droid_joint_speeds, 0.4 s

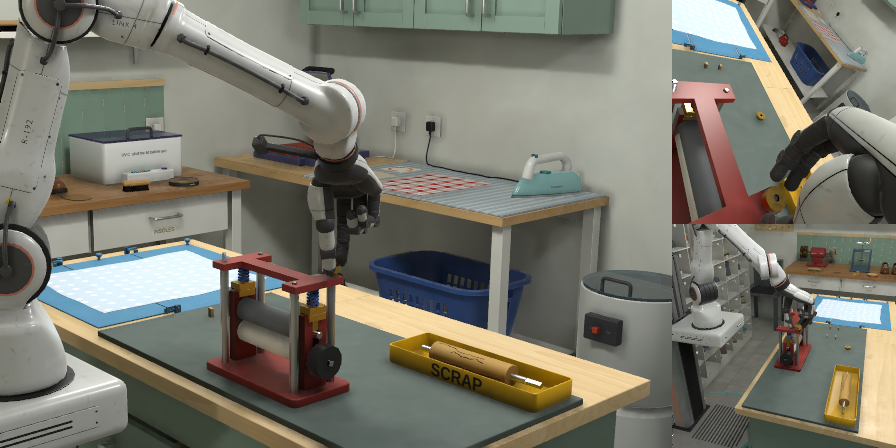R joints 26 7 109 26 62 -105, 574 -112 243, 1 -1 -100, 78 62 0, 37, tips 21 37 176, 34 95 177, 9 96 177, -14 57 94, -30 55 85. Torso joints 578. Base. Camera -561 -1324 660, 67 71 -21, 73 -68 1

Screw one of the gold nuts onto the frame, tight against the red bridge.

[-0.06, 0.65, -0.87, -0.90, 1.53, -1.79, 0.73, 0.000, 0.000, 0.000, 0.000, 0.000, 0.000, 0.000, 0.000, 0.000, 0.000, 0.000, 0.000, 0.000, 0.000, 0.000, 0.000, 0.000, 0.000, 0.000]
